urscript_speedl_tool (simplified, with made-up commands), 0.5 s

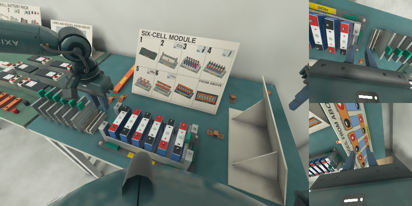R 377 259 225, 0 100 0, 91 0 -42, 33. L -180 346 310, 0 100 1, -94 0 35, 27. Base. Head -5 47. Camera 492, 0 73 68, 100 0 0

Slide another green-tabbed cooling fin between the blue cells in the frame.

right: speedl(in_tool([0.000, 0.000, 0.000, 0.00, 0.00, 0.00]), a=5)
right: rq_move(179)
left: speedl(in_tool([0.003, 0.191, 0.000, 0.01, 0.01, 0.00]), a=5)
left: rq_move(192)
set_base([0.000, 0.000, 0.000])
set_head([0.00, 0.00])
